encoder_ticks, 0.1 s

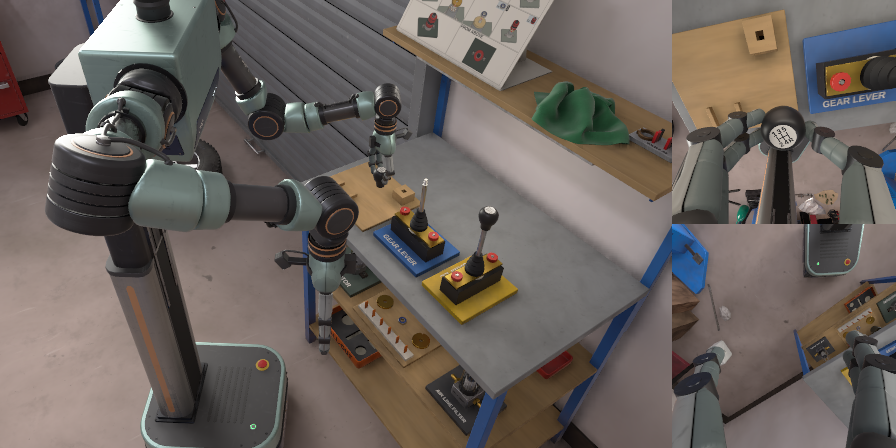R joints -17 112 121 -80 64 122, 394 -407 380, 0 0 -100, 0 100 0, 126, tips 0 -75 146, 12 74 147, -12 74 147. L joints 20 3 86 3 -106 112, 521 259 171, 0 0 -100, 38 -92 0, 38, tips 0 28 145, 12 -27 147, -12 -26 147. Torso joints 941. Base. Camera 419 -1028 1152, -1 74 -68, 100 3 2
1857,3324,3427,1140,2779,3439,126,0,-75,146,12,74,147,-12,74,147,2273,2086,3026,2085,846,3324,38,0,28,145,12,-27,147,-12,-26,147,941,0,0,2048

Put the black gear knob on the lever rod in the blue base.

1861,3317,3429,1135,2785,3440,126,0,-75,146,12,74,147,-12,74,147,2363,2037,2989,2035,794,3485,23,0,8,139,12,-11,142,-12,-11,143,941,0,0,2048
